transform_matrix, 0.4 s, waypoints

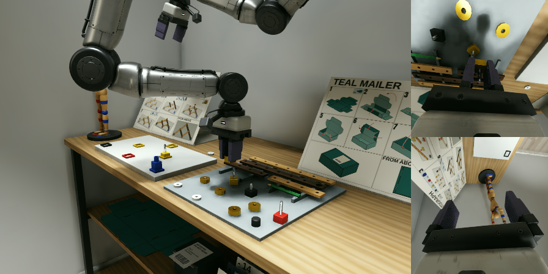R 494 237 396, 15 35 -93, -85 53 6, 94. L 85 58 82, -4 1 -100, 79 61 -3, 21. Camera -702 146 336, 97 -3 -25, -3 -100 -1
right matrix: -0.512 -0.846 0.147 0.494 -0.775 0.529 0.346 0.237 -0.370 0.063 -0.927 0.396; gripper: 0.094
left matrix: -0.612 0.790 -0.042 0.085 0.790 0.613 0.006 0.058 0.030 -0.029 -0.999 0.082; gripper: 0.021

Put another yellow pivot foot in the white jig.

right matrix: -0.512 -0.846 0.146 0.494 -0.775 0.529 0.345 0.237 -0.369 0.064 -0.927 0.396
left matrix: -0.613 0.786 -0.085 0.214 0.787 0.616 0.015 0.130 0.064 -0.057 -0.996 0.078; gripper: 0.000
